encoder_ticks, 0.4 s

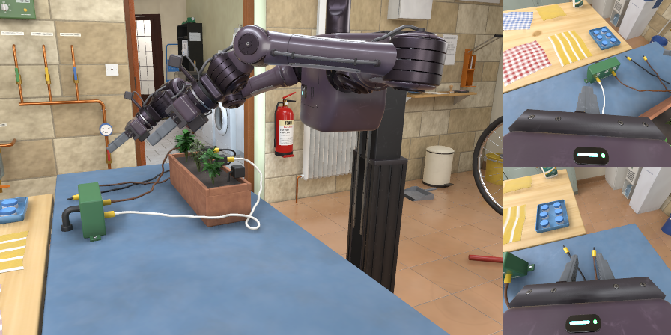R joints 65 28 -64 80 -39 -49 -84, 736 -96 957, 79 5 -61, 6 -100 0, 34. L joints 121 84 -113 116 -47 -8 -75, 578 325 1060, 74 -20 -64, -26 -96 -1, 0. Torso joints 697. Base. Camera 522 1166 1222, -17 -95 -27, -98 18 0
2787,2370,1315,2955,1602,1487,1097,34,3426,3004,759,3369,1510,1952,1191,0,697,0,0,2048

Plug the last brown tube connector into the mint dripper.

2781,2321,1219,2805,1778,1543,1034,34,3426,3005,759,3370,1510,1952,1190,0,697,0,0,2048
